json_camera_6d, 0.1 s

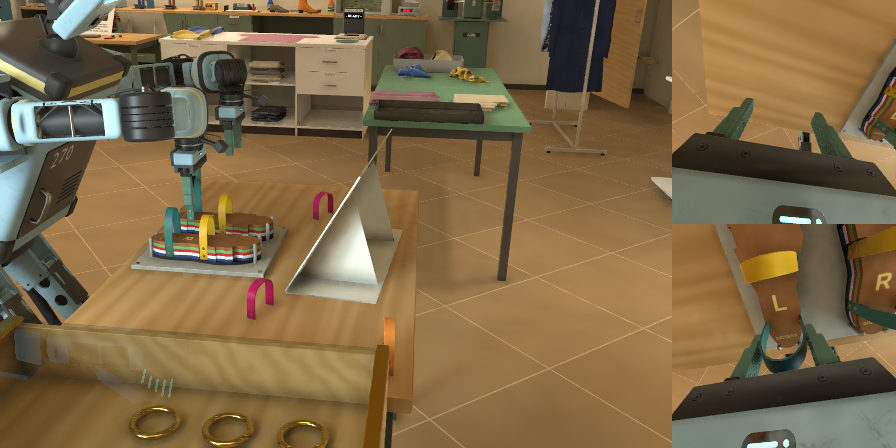R -351 -69 1665, -1 93 36, -10 36 -93, 57. L -286 -215 1901, -1 94 34, -10 34 -93, 81. Base. Camera 636, 2 -93 -35
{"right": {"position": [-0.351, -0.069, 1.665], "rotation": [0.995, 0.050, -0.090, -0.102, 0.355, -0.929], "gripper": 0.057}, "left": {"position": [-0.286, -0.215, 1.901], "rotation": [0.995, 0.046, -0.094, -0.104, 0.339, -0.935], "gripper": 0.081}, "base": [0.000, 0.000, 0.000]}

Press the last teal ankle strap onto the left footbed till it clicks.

{"right": {"position": [-0.351, -0.064, 1.668], "rotation": [0.995, 0.049, -0.090, -0.102, 0.356, -0.929], "gripper": 0.044}, "left": {"position": [-0.286, -0.215, 1.901], "rotation": [0.994, 0.046, -0.094, -0.104, 0.339, -0.935], "gripper": 0.081}, "base": [0.000, 0.000, 0.000]}
